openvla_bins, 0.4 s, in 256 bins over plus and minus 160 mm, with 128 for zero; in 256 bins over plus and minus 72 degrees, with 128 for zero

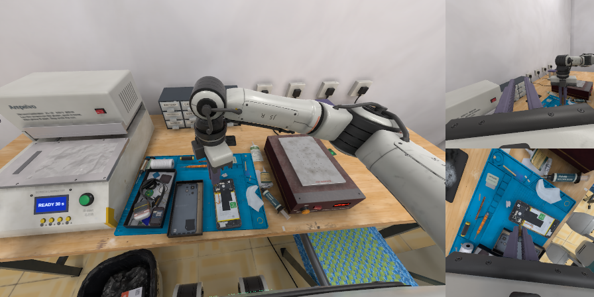R -26 90 454, 0 70 72, 42 65 -63, 9. L -370 -52 226, 62 -57 54, 79 44 -43, 24. Base. Head -5 46. Camera 480, 0 -70 -72

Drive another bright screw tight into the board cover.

128 126 126 128 119 119 0 128 128 128 128 128 128 48 128 128 128 128 128
